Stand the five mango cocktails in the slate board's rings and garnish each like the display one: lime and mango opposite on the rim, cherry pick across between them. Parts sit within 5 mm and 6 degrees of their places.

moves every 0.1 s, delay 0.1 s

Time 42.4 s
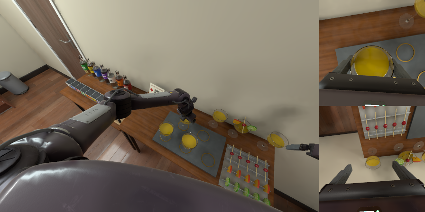C554 R660635281519594529416500555110e622547193 L548673351524594523569500428098e461584316

R506508510500501500500 L498476500e498488506
R512515519501502499500 L495466500
R517522527501502499500 L490463500
R519525532501502499500 L475473500
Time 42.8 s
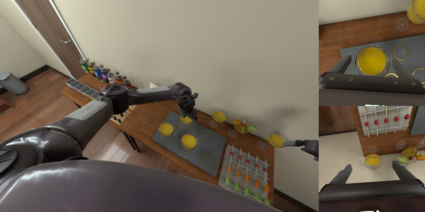C554 R664641287520593530417500556110e624548199 L546662351524594523569500428110e459580318

R520525533501502499500 L459485501499499500500
R520525533501502499500 L449491502499498500500
R519524533501502499500 L446493501500498500500e455493501
R517523529501502499500 L445493501500498501500e456492498
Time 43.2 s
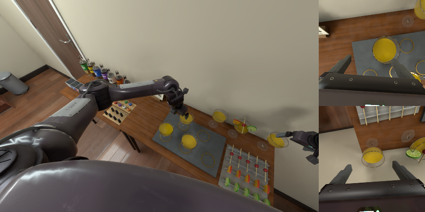C554 R674653302521593530419500558110e628552218 L529655352524594523570500429110e442578320

R515519524501502499500 L446493501499498501500e457493494
R511512516 L447493501
R505506508 L447493501499498500500
L447493501
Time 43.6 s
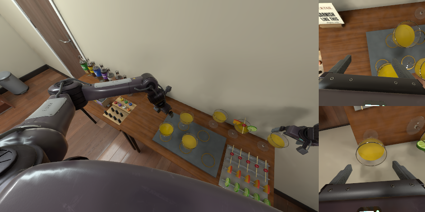C554 R680660311522593530420500560110e627557234 L506652353522595523572500431110e421574317

L447493501500498501500
L447493502500498501500
R499499499500501500500 L447494502499498500500e465485480
L446494502499498500500
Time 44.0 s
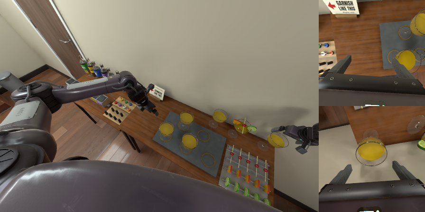C554 R681660311523593530420500560110e628558236 L486650354521595523574500433110e404570310

R499499500 L447493502500498501500
L447493501500498501500
L447493501
L449493501500499500500
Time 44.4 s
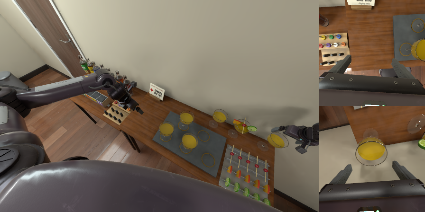C554 R681661311523593530421500561110e627558236 L460647356519595523576500435110e389563299

L455494501499498500500
L469496501
L483498501
L491499500
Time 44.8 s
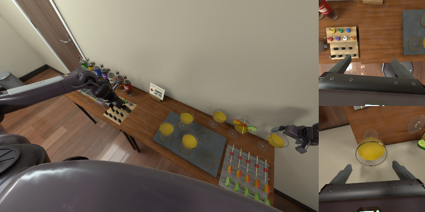C554 R681661312523593530421500561110e628558237 L444645357519595523577500436110e382558290

L494499500
L496499499
hold
hold
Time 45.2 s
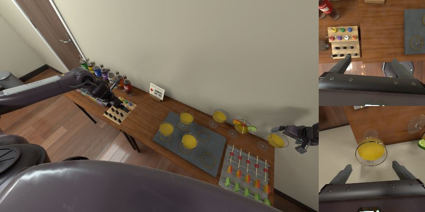C554 R681661311523593530421500561110e627558237 L442644357519596523577500436110e380557288

R499498499
hold
hold
L500500499
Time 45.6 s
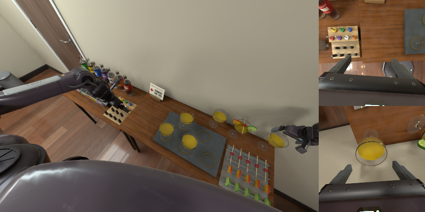C554 R681661312523593530421500561110e628558237 L442644357519596523577500436110e380557288

hold
hold
L499500499
hold
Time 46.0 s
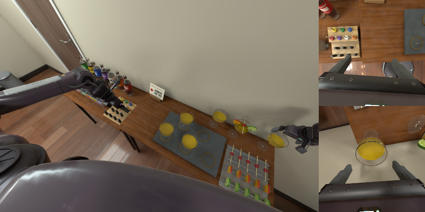C554 R681661312523593530421500561110e628558237 L442644357519596523577500436110e380557288

hold
R499504499
R498509499
R498515499
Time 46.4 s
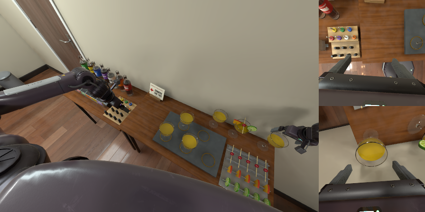C554 R681662312523593530421500561110e628559237 L442645357519596523577500436110e380557288

R500518499
R499520499
R499519499
R499517499
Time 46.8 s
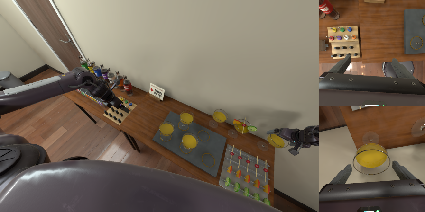C554 R681671312523593530420500561110e626563241 L442645357519596523577500436110e380557288

R499513498
R498506499
R498501499
hold
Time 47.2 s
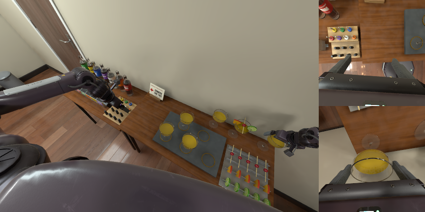C554 R681676311523593530421500561110e624567243 L442645357519596523577500436110e380557288

R499499498500500500479
hold
hold
hold
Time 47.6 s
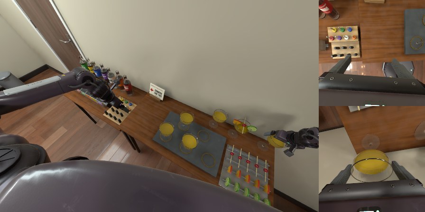C554 R681676311523593530421500561107e624567243 L442645357519596523577500436110e380557288

hold
hold
R499497499500500500493
R499489499500500500504
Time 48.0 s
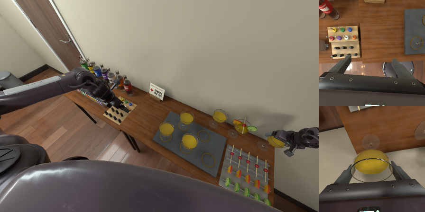C554 R681676311523593530421500561094e624567243 L442645357519596523577500436110e380557288

R497480499
R487477497501499500500e508481486
R475479493501497500500
R465483491500496500500
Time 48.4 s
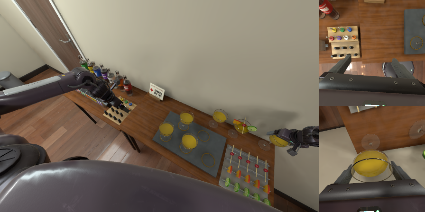C554 R678670311522593530420500560094e626562238 L442645357519596523577500436110e380557288

R458485490500496500500
R454486490500496500500
R454486490500496500500
R454487490500496500500
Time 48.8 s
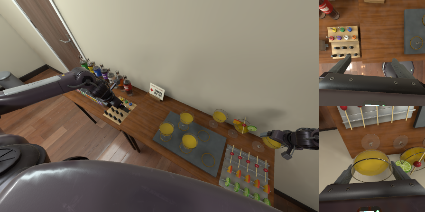C554 R662663307521593531417500556094e629555226 L442644357519596523577500436110e380557288

R455488490500496500500
R454488490500495500500
R454490489500495500500
R454492489500496501500
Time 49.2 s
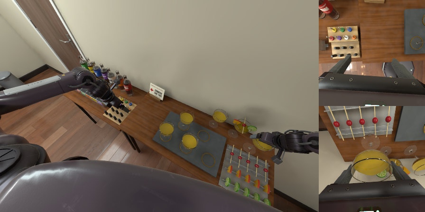C554 R639658303519593533413501549094e629553217 L442644357519596523577500436110e380557288

R453494489500496501500
R453497489500496500500
R453500489500496500500
R454503490500496500500
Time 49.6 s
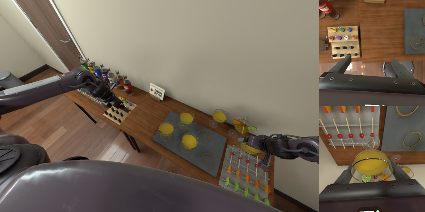C554 R622656300517593534411500545094e629552214 L442644357519596523577500436110e381557289

R454506489500495500500
R454508489500495501500
R455510489500496501500e500507520
R456512489500496500500
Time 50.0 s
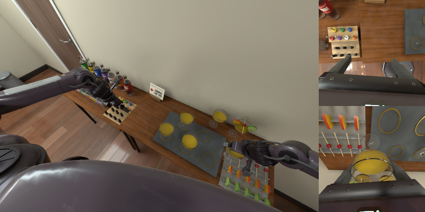C554 R599659295514593535407500538094e629554217 L442644357519596523577500436110e381557289

R458512490501496500500
R462512490500496501500
R470510492500497500500
R482511495500498500500
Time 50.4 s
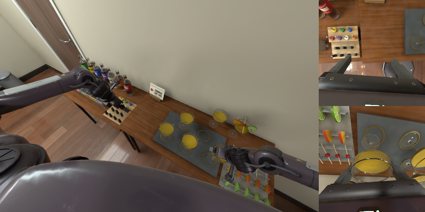C554 R582665292512593536405500533094e629559226 L442644357519596523577500436110e381557288

R492511496
R498506498
hold
R501499499
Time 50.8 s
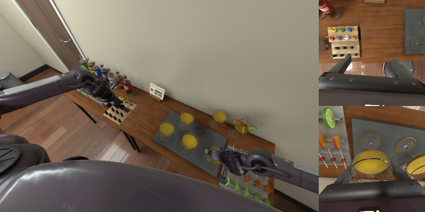C554 R578669291512593536405500531094e628562231 L442644357519596523577500436110e381557288

hold
hold
hold
hold
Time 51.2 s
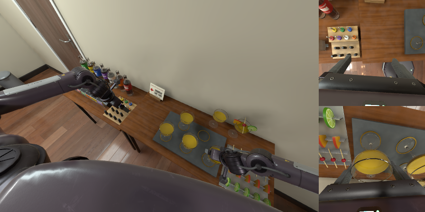C554 R579669291512593536405500531094e628562231 L442644357519596523577500436110e381557288

R501500499
hold
hold
hold
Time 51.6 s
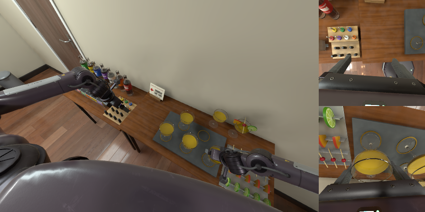C554 R579669291512593536405500531094e628562231 L442644357519596523577500436110e381557288

R499499498
R499500497
R499502498
R500503499
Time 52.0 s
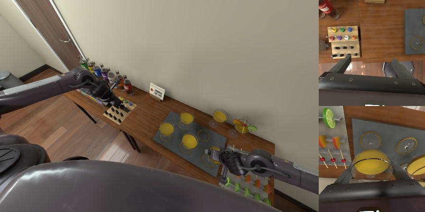C554 R579669290512593536405500531094e628562231 L442644357519596523577500436110e381557288

R500503499
R500502498
R500501498
hold
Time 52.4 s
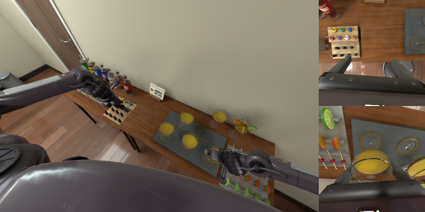C554 R579671291512593536405500531094e628563231 L442644357519596523577500436110e381557288

hold
hold
R500501499500500500507
R500502499
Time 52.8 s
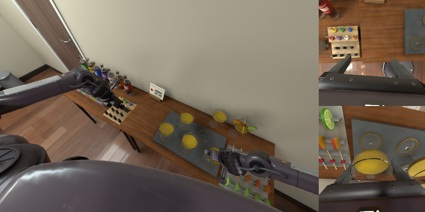C554 R579671291512593536405500531094e628563231 L442644357519596523577500436110e381557288

R500503498
R500506498500500500510
R500506498500500500504
hold
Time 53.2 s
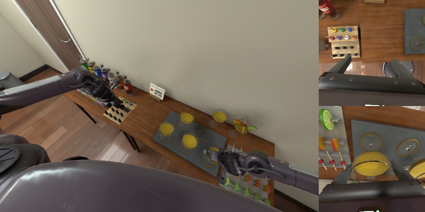C554 R579673291512593536405500531105e628564232 L442644357519596523577500436110e381557289

R500499499
hold
hold
R500497499500500500512
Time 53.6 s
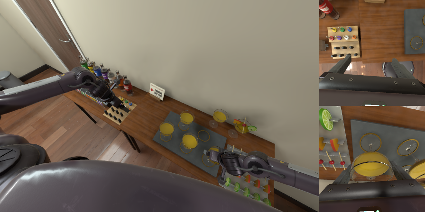C554 R579673291512593536405500532099e628564232 L442644357519596523577500436110e381557289

R500488499
R501477499
R502468501
R503465504
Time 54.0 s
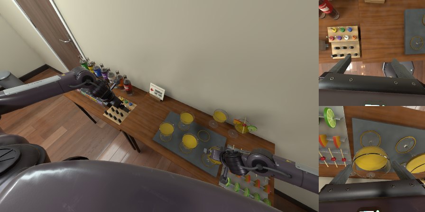C554 R579666291512593536405500531110e628562230 L442644357519596523577500436110e381557288

R508475518500498500500e500490506
R514488532499496500500
R518495542498494500500
R519497546498494500500
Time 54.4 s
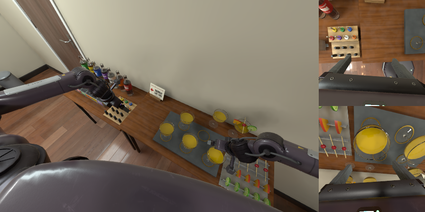C554 R583657301510593536404500527110e629558231 L443644357519595523577500436110e381557289

R520498547499494500500
R520497546500494500500e494499526
R520497544499494500500e493497529
R519496545499494500500
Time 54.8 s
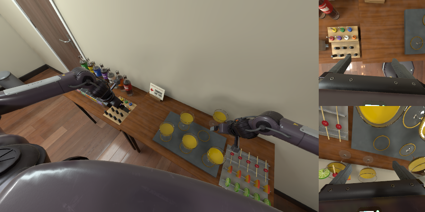C554 R592656322507594535402500518110e627558240 L442645357519596523577500436110e381557288

R520497546499494500500
R520499547499495500500
R519504545499495500500
R518509541500495500500
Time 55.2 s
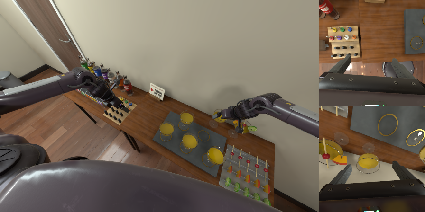C554 R601656342503594533400500510110e623558253 L442644357519596523577500436110e381557288

R514510531500496500500
R510508520500497500500e485504522
R505505509
hold
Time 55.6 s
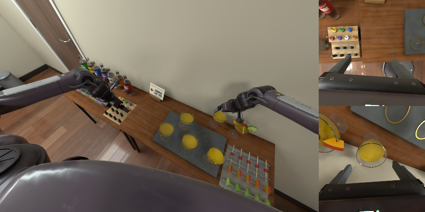C554 R606660354501595532400500504110e616561264 L442644357519596523577500436110e381557287

hold
hold
hold
hold
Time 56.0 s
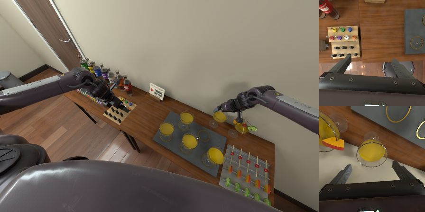C554 R607660355501595532400500504110e616561266 L442644357519595523577500436110e381557288

R499504499
R499510499
R499515499
R499518499
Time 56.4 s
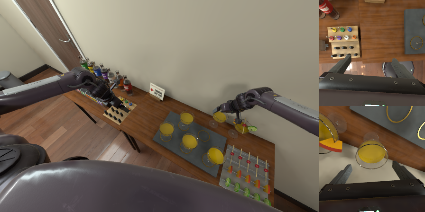C554 R607664355501595532400500504110e615562266 L442644357519596523577500436110e381557288

R500520499
R501521499
R500518498
R500513498
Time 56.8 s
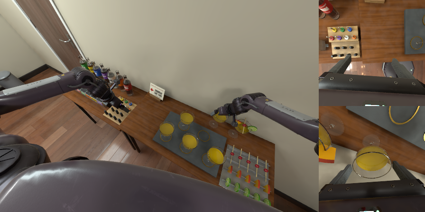C554 R606673355501595532400500504110e612567268 L442644357519596523577500436110e381557288

R499506498
R500501499
hold
R500499498500500500479
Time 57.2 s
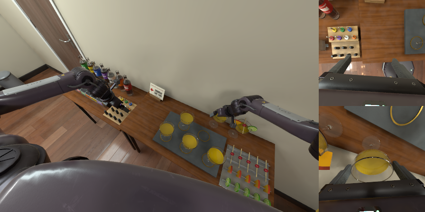C554 R607675355501595532400500504110e611569269 L442644357519596523577500436110e381557288

hold
hold
hold
hold
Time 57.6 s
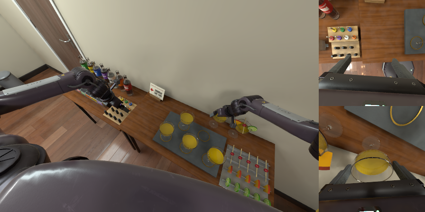C554 R606675355501595532400500504109e611569269 L442644357519596523577500436110e381557288

hold
hold
hold
R500498499500500500494
